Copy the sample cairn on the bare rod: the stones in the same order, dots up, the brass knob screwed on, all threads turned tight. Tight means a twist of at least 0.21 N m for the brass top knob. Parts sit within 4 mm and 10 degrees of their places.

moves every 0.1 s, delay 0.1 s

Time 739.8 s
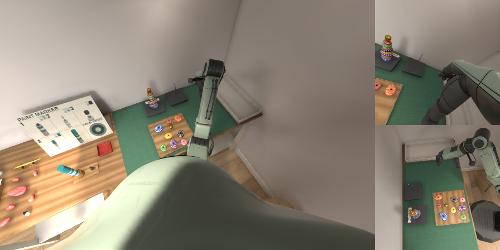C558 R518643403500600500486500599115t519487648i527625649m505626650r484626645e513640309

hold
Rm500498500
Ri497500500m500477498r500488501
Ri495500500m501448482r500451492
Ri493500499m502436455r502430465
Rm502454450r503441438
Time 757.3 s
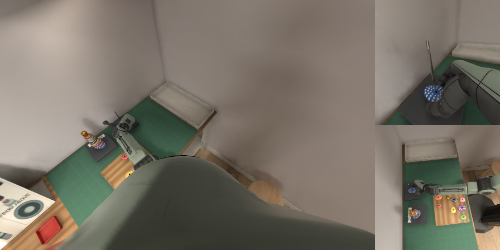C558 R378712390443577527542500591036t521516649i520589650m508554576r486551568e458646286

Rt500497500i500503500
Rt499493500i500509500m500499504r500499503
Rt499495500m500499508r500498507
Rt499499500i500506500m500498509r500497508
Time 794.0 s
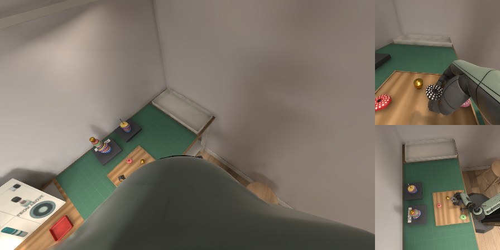C558 R428737309467585542579500562026t520524648i520586650m508552586r487548576e504664243

R500499500m500500496r500500497
Rm500500496r500501497
R500498500t501520496m500500496r500501497
R500496500
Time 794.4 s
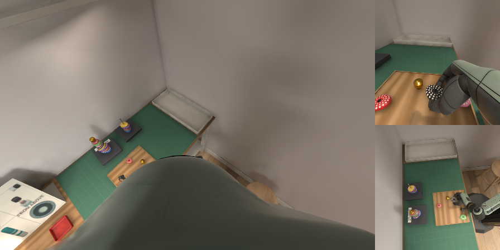C558 R428737309468585542579500562026t519524649i520586650m508552581r487549572e504664243

R498491503t502520496m500500497r500501497
R495485507500498500500
R490478516500496500500m500501498r500501498
R485474526500495500500
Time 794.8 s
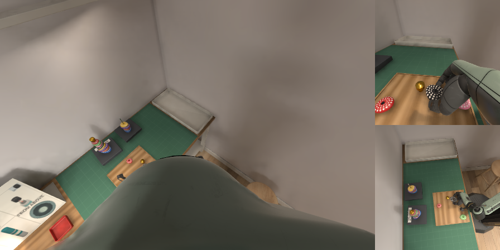C558 R427732311467585541577500563026t519524649i520586650m508552577r487550569e504664243

R480471533500494500500m500501499r499502499
R477470536501492501500
R476471538501492501500
R476472539501492500500
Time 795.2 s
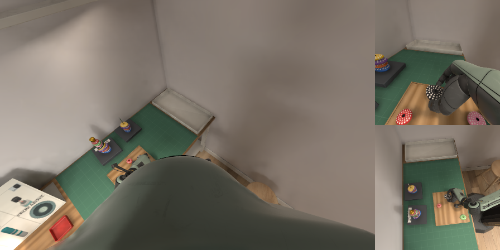C558 R417720326462585536570501571027t519524649i520586650m508554576r486552567e497664246

R476472540501492500500
R475473540501491500500
R475474540501491500500
R476475541500491500500
